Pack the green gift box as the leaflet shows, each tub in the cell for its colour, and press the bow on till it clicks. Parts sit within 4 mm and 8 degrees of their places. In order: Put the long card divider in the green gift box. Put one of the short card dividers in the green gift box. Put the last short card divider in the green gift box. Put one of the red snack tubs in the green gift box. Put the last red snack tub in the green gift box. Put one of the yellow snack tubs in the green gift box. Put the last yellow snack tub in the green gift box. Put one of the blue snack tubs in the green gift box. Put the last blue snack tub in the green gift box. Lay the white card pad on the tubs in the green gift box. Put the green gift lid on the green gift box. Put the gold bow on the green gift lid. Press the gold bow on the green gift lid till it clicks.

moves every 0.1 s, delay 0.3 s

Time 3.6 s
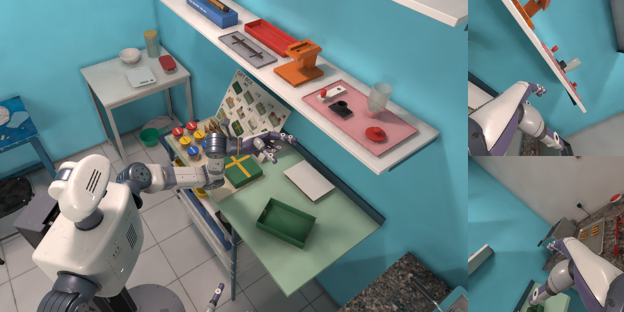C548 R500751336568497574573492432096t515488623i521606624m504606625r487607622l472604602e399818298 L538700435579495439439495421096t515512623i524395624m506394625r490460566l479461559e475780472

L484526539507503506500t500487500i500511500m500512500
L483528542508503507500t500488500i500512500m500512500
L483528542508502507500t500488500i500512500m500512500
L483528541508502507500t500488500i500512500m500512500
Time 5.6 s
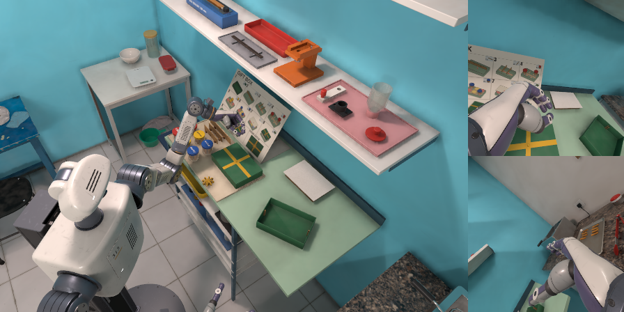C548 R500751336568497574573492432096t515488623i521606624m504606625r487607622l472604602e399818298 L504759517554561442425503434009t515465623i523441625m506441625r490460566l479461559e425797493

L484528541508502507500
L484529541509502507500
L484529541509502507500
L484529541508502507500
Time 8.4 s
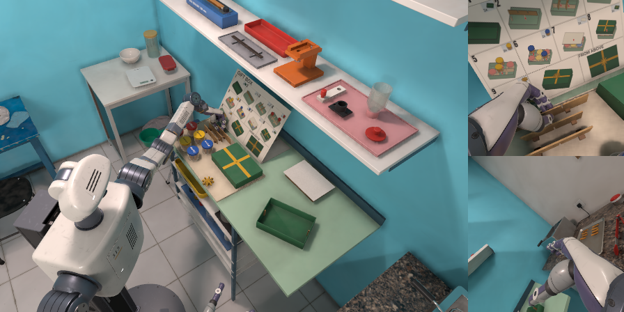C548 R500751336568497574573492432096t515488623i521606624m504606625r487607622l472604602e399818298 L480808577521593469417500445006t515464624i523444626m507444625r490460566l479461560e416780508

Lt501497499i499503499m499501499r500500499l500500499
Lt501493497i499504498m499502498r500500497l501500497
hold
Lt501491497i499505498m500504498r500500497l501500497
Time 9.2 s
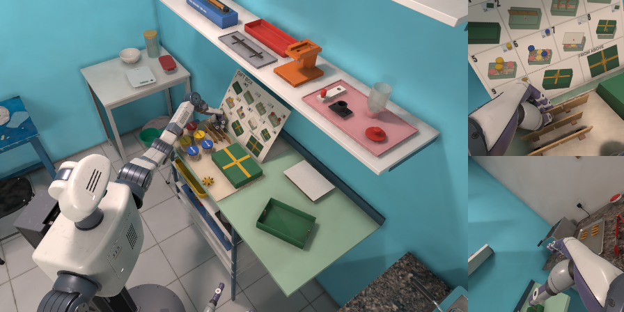C548 R500751336568497574573492432096t515488623i521606624m504606625r487607622l472604602e399818298 L480808577521593469417500445000t515461624i524448626m506447625r490460563l479461556e416780508

L500487500r499499498l500499498
L501474498
L507467486500499500500
L515469472500497500500r500499499l500499499
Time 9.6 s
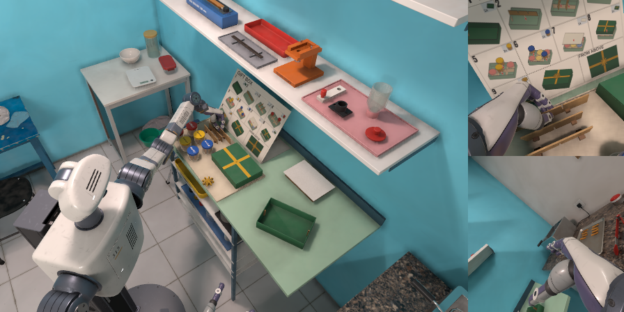C548 R500751336568497574573492432096t515488623i521606624m504606625r487607622l472604602e399818298 L480808577521593469417500445000t515462624i524448626m507448626r491460560l479461554e416780508

L521478460500496501500
L525488453500496501500e494521486
L526496451500496500500
L527499450500495500500
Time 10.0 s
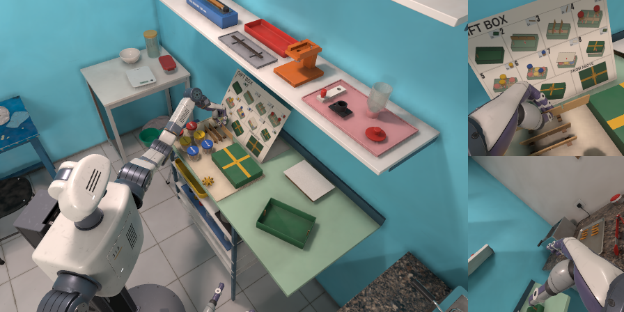C548 R500750336568497574573492432096t515488623i521606624m504606625r487607622l472604602e399818298 L484795569522593470418500442000t515462624i524448626m507448626r490459558l478459552e415781507

L527500450499495500500
L527500449499495500500
L527500450500496501500
L526500451500496501500
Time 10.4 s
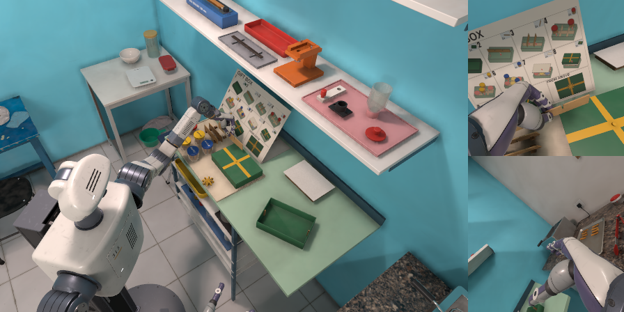C548 R500751336568497574573492432096t515488623i521606624m504606625r487607622l472604602e398818299 L495793548523593473423500436000t515462624i524448626m507448626r490458558l478459552e413791501

L527500450500495500500
L527500450500495500500
L527500450500495501500
L526500451500496501500
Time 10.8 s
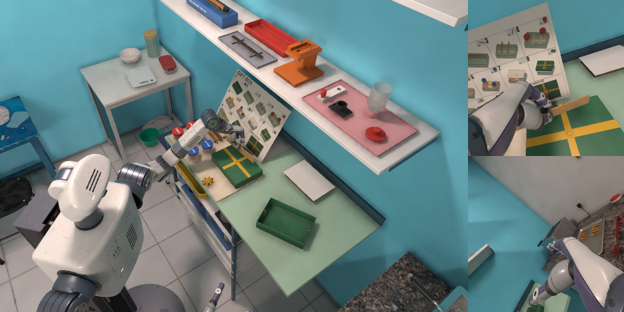C548 R500751336568497574573492432096t515488623i521606624m504606625r487607622l472604602e399818299 L507793526524594474428500431000t515462624i524448626m507448626r490458558l478459552e416796496

L527500450500496500500
L526500450500495500500
L526500450500495500500e529497496
L527500451500496501500e532496494
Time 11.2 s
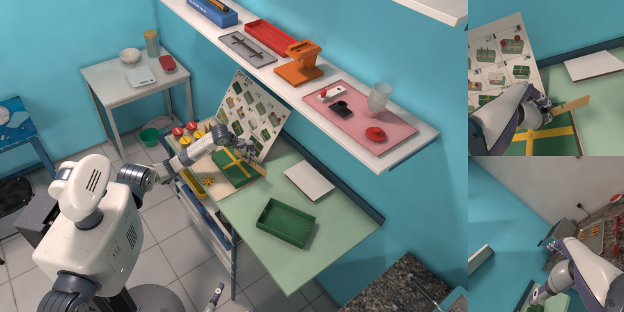C548 R500751336568497574573492432096t515488623i521606624m504606625r487607622l472604602e399818299 L518793505525594477433500426000t515462624i524448626m507448626r490458558l478459552e422798493

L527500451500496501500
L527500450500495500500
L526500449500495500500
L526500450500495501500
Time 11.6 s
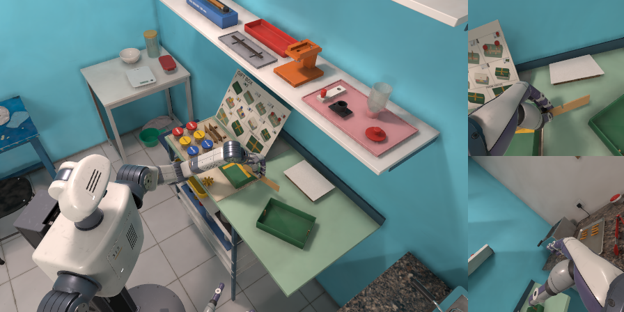C548 R500750336568497574573492432096t515488623i521606624m504606625r487607622l472604602e399818299 L529793483526594479438500421000t515462624i524448626m507448626r490458558l478459552e434797490

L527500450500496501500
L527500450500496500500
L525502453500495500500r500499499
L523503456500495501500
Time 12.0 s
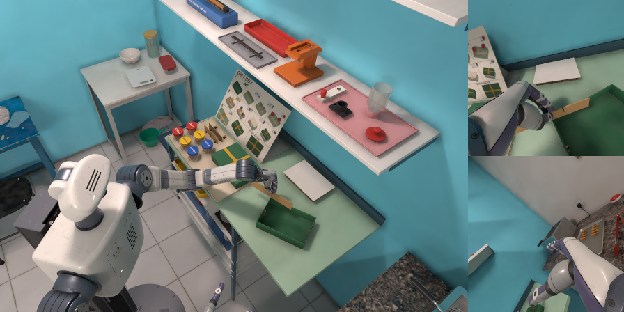C548 R500751336568497574573492432096t515488623i521606624m504606625r487607622l472604602e399818299 L541793462526595482445499417000t515459624i523450625m507449625r490458558l478459552e451797480

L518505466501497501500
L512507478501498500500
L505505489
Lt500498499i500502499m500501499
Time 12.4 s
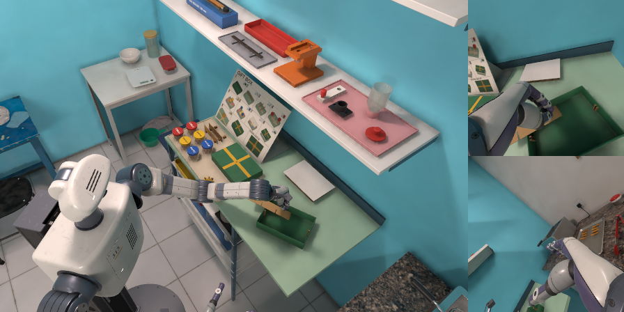C548 R500751336568497574573492432096t515488623i521606624m504606625r487607622l472604602e399818299 L551794442527595484450499413000t515459624i523450625m506449625r490458557l478459552e466796464

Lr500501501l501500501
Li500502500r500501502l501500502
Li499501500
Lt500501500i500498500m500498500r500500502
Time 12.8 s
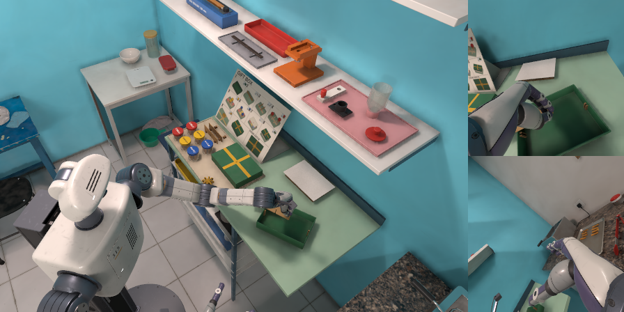C548 R500750336568497574573492432096t515488623i521606624m504606625r487607622l472604602e399818298 L553795438527595485452500412000t515459624i524450625m507449625r490458557l478459552e468796459

Lt500505500i501492500m500492500r500501505l501502503
Lt500509501i501490500m500489501r500500504l500501503
Li500490500r500499503
Lr500500502l500500502
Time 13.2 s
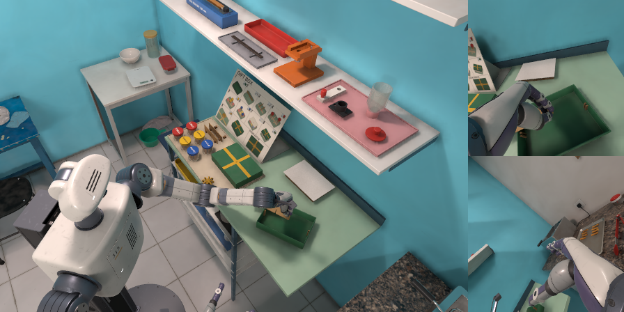C548 R500751336568497574573492432096t515488623i521606624m504606625r487607622l472604602e399818298 L553795438527595485452500413000t515460624i524449625m507448625r490458560l479459554e468796459

Lr500501503l500500502
Lr500501501
L500499500500501500500r500501501l500500501
L500493497502504501500
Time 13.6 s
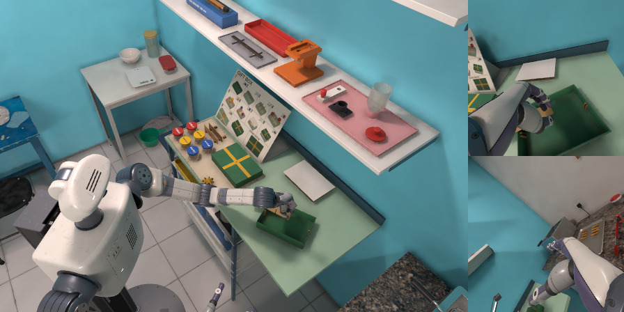C548 R500751336568497574573492432096t515488623i521606624m504606625r487607622l472604602e399818298 L553795438527595485452500413016t515468625i524438625m507438626r490459565l479460558e468796459

L499486493505507502500
L498485489508511503500e508489505
L497490487510514503500
L496494486511516503500
L496496486511516503500
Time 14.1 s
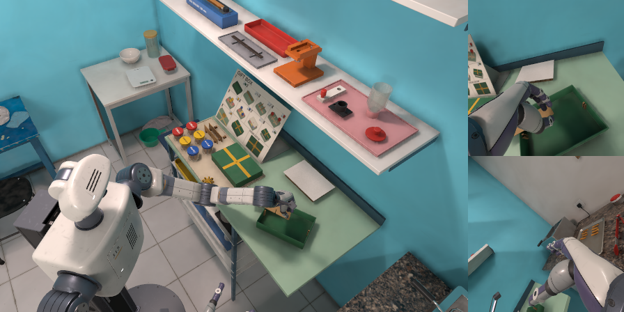C548 R500751336568497574573492432096t515488623i521606624m504606625r487607622l472604602e399818298 L553792437525596487447502415016t515469625i524438625m507438626r490460566l479461559e470794459

L497496486511515504500
L497496486511515504500
L497496486511516503500
L496497486511516503500
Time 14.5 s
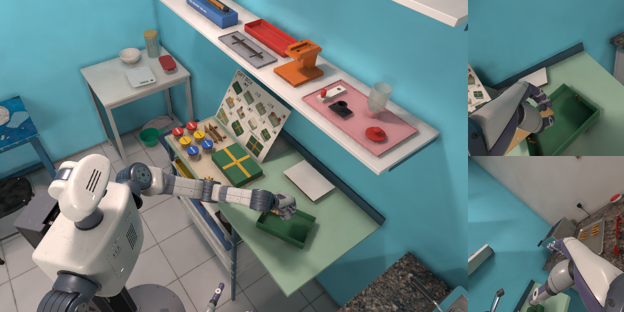C548 R500751336568497574573492432096t515488623i521606624m504606625r487607622l472604602e399818298 L551789431519598498429512430016t515469625i524438625m507438626r490460566l479461559e472791461

L496497486511516504500
L496497486511515504500
L496497486511515504500
L496498487511515504500
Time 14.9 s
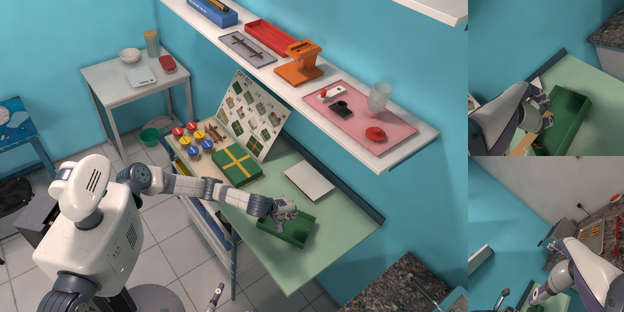C548 R500751336568497574573492432096t515488623i521606624m504606625r487607622l472604602e399818298 L549788426515598511415518451016t515469625i524438625m507438626r490460566l479461559e474788462

L496497489512515504500
L495498491512515504500
L495499493512514505500
L494500494512513505500e504491505
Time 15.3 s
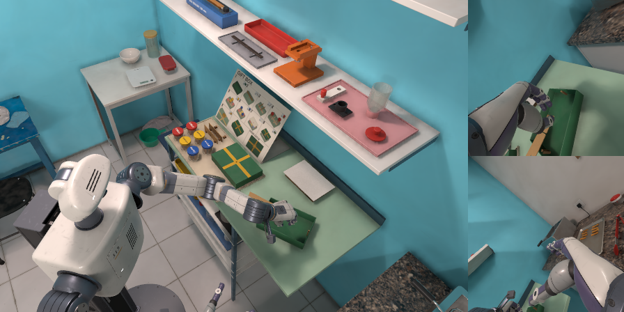C548 R500751336568497574573492432096t515488623i521606624m504606625r487607622l472604602e399818298 L548786421513596524405519475016t515469625i524438625m507438626r490460566l479461559e476785462

L494501495513513505500
L494501496513513505500
L494502498513513505500
L494502498513513505500
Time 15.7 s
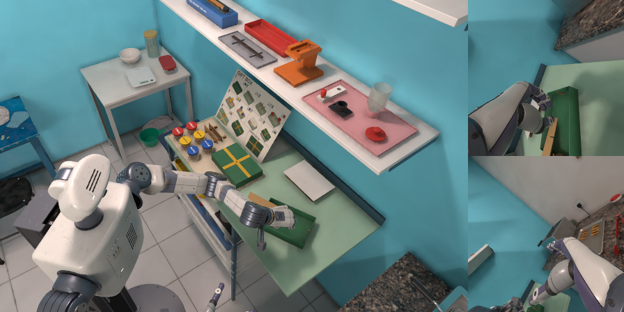C548 R500751336568497574573492432096t515488623i521606624m504606625r487607622l472604602e399818298 L545786418513591539401515499016t515469625i524438625m507438626r490460566l479461559e478782463

L494502498514513505500
L494502498514513506500
L493502499513512506500
L493502499513512505500
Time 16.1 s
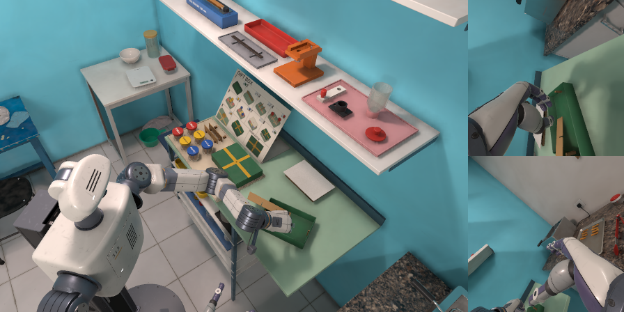C548 R500751336568497574573492432096t515488623i521606624m504606625r487607622l472604602e399818298 L543786417516583554402506520016t515469625i524438625m507438626r490460566l479461559e479779465

L493502499513513505500
L493502500513513506500
L494503501514512506500
L494503502514511506500
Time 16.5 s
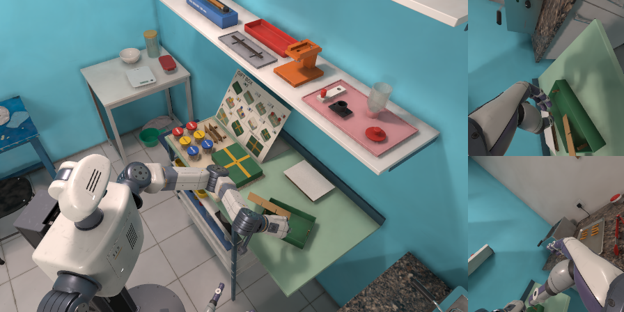C548 R500751336568497574573492432096t515488623i521606624m504606625r487607622l472604602e399818298 L540786417521572566408492538016t515469625i524438625m507438626r490460566l479461559e480776467

L494504503513511507500
L493504504513511508500
L494504506514511508500
L494504507514511508500
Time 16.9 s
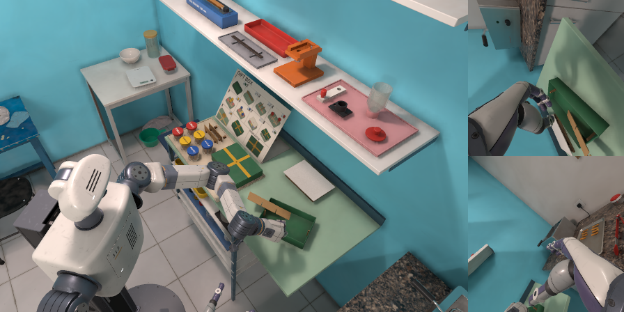C548 R500751336568497574573492432096t515488623i521606624m504606625r487607622l472604602e399818298 L538787418529559575417476551016t515469625i524438625m507438626r490460566l479461559e480774468

L494505507514510508500
L494505508514510507500
L494505508514510508500
L493505509513510508500
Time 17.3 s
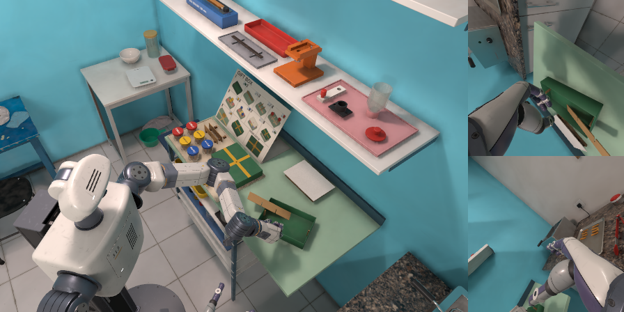C548 R500751336568497574573492432096t515488623i521606624m504606625r487607622l472604602e399818298 L535788420536546581430455556016t515469625i524438625m507438626r490460566l479461559e480771471

L493505509513511508500
L493505509513511508500
L494505509513510508500
L494504509513510508500
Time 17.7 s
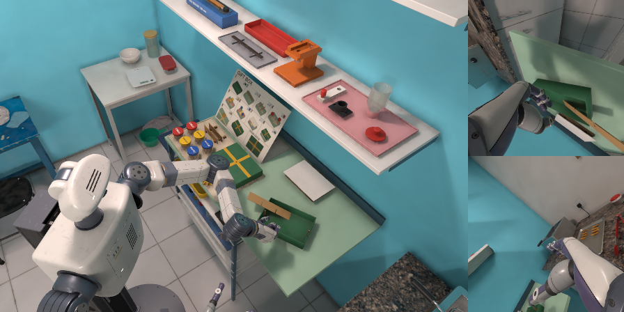C548 R500751336568497574573492432096t515488623i521606624m504606625r487607622l472604602e399818298 L533790424544534583445437554016t515469625i524438625m507438626r490460566l479461559e480769473

L493504510513510509500
L492503511513510510500
L492503512513509510500
L492502513512508510500
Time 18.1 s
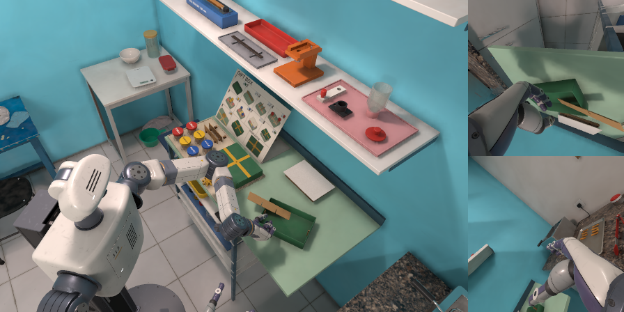C548 R500751336568497574573492432096t515488623i521606624m504606625r487607622l472604602e399818298 L531792428554523581462421548016t515469625i524438625m507438626r490460566l479461559e479767477

L492502513511508511500
L492501513511507511500e498490509
L492501513511507511500
L492500513511507511500
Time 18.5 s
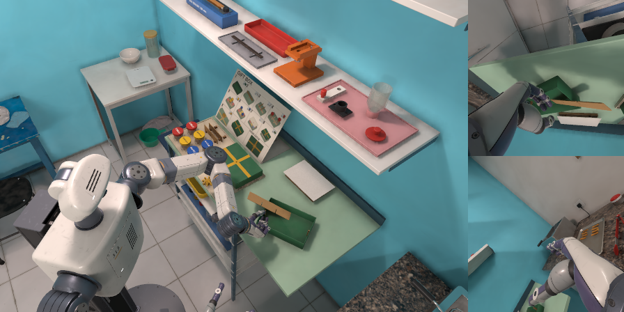C548 R500751336568497574573492432096t515488623i521606624m504606625r487607622l472604602e399818298 L527793433562516577480409535016t515469625i524438625m507438626r490460566l479461559e477765481

L492500514511508511500
L491500514511508511500
L491500515511508511500
L492500514511508511500
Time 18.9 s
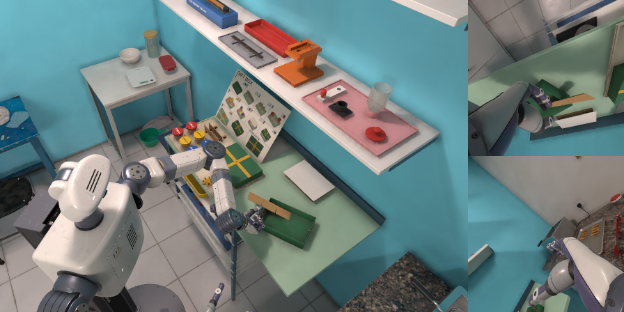C548 R500751336568497574573492432096t515488623i521606624m504606625r487607622l472604602e399818298 L524793438568514572499402521016t515469625i524438625m507438626r490460566l479461559e476761484

L492501514511508511500
L492503514510508510500
L492509514510509510500
L492514512509508509500
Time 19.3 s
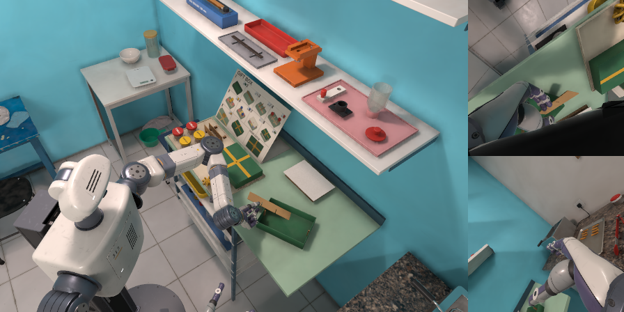C548 R500750336568497574573492432096t515488623i521606624m504606625r487607622l472604602e399818298 L521793444574514565516401503016t515469625i524438625m507438626r490460566l479461559e474758488

L495519508506505506500
L498520504503503503500
L499514502
hold
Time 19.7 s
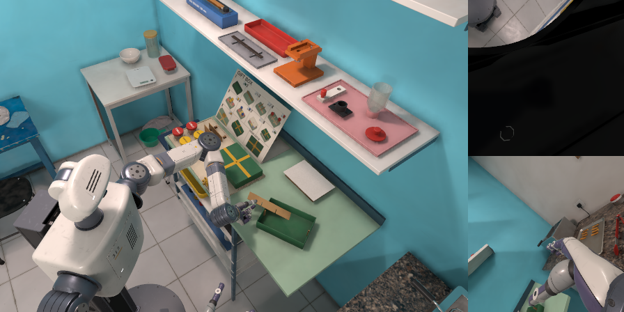C548 R500750336568497574573492432096t515488623i521606624m504606625r487607622l472604602e399818298 L518796450580516558530406486016t515469625i524438625m507438626r490460566l479461559e470757492

hold
hold
L506501503
L512502507
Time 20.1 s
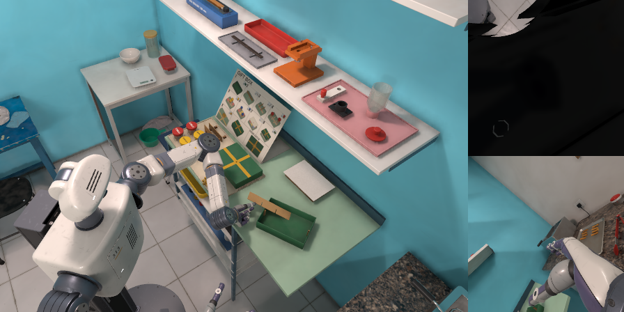C548 R500751336568497574573492432096t515488623i521606624m504606625r487607622l472604602e399818298 L517802451581517556532407482016t515469625i524438625m507438626r490460566l479461559e469758493

L513502508
L511502507
L509501506
L508501506
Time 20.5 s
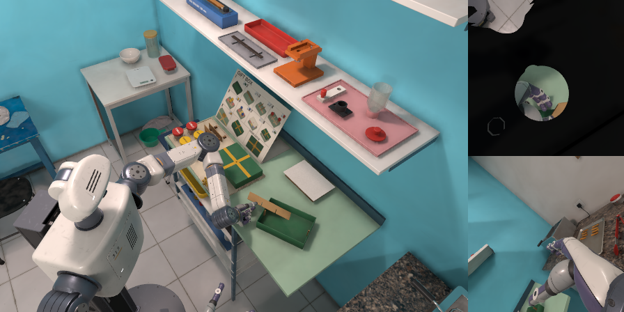C548 R500751336568497574573492432096t515488623i521606624m504606625r487607622l472604602e399818298 L519802452581517556532407483016t515469625i524438625m507438626r490460566l479461559e469758493

hold
hold
L500500500
Lt500494500i500504500m500506500
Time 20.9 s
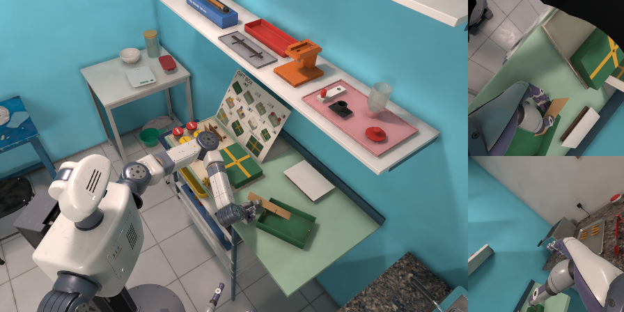C548 R500751336568497574573492432096t515488623i521606624m504606625r487607622l472604602e399818298 L524803455581517556532407483016t515469625i524438625m507438626r490460566l479461559e468757494

hold
Lt500494499i500505500m500506499
Lt500495499i500505500m500506499
Lt500496500i500505500m500505500
Li500505500m500504500
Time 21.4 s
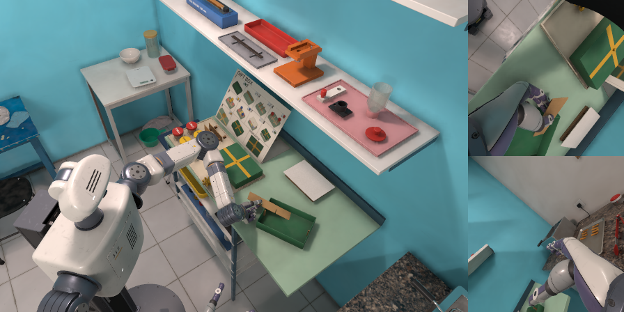C548 R500751336568497574573492432096t515488623i521606624m504606625r487607622l472604602e399818298 L524803455581517556532407483008t515465625i524441625m507442626r490460566l479461559e468757494

Lt500500499i499503500m499501500
Lt501495498i499501499m499503498r500500499
Lt501490496i499502498m499504497r500500497l500500497
Ll501500497
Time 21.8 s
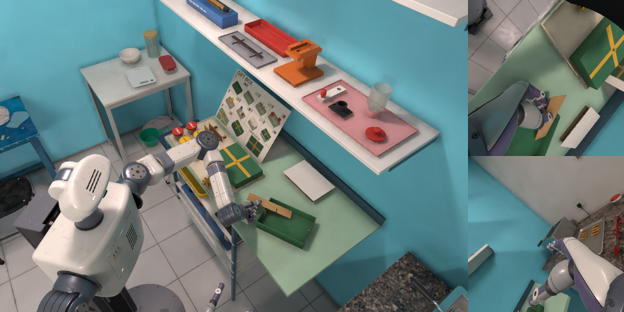C548 R500751336568497574573492432096t515488623i521606624m504606625r487607622l472604602e399818298 L524803455581517556532407483000t515462625i524446626m507447626r490460566l479461559e468757494

Li499503499r500500497
Lt501493498r500500497l501499498
Li499504499r500500497l500500498
Lr500500497l500500498
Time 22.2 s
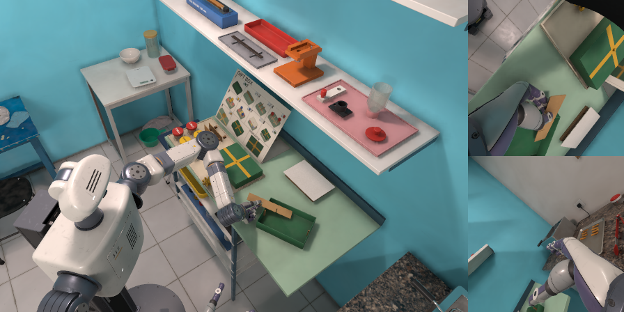C548 R500751336568497574573492432096t515488623i521606624m504606625r487607622l472604602e399818298 L524803455581517556532407483000t515460624i524446625m506448625r490460564l479460557e468757494

Lt500493498r500500497l500500498
L500499500
L500498500r500499498l500499498
L500495500
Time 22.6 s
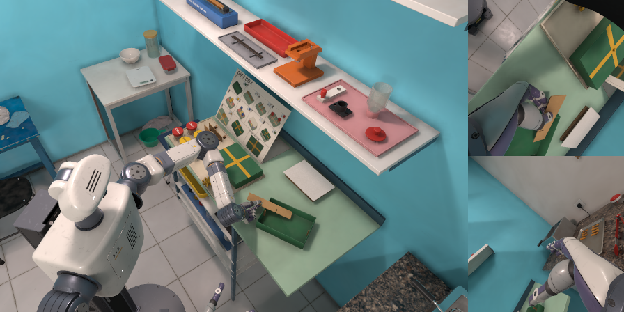C548 R500751336568497574573492432096t515488623i521606624m504606625r487607622l472604602e399818298 L524803455581517556532407483000t515460624i523446625m506448625r491460560l479460554e468757494

L500492500
L500489500r499499499l500499499
L500486500
L500483500
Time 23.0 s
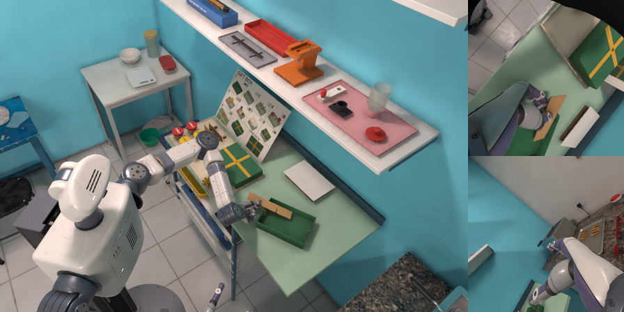C548 R500751336568497574573492432096t515488623i521606624m504606625r487607622l472604602e399818298 L524802455581517556532407483000t515461624i523446625m506448625r491459558l479459552e468757494

L500480500r500498499
L500479500
L501479500
L500485500
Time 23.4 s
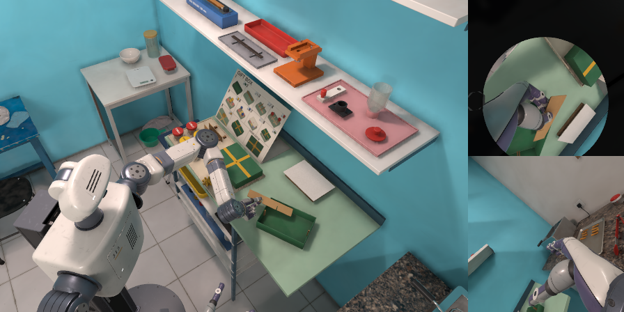C548 R500751336568497574573492432096t515488623i521606624m504606625r487607622l472604602e399818298 L524796455581517556532407483000t515461624i523446625m506448625r490459557l478458551e468755495

L500492500
hold
hold
hold
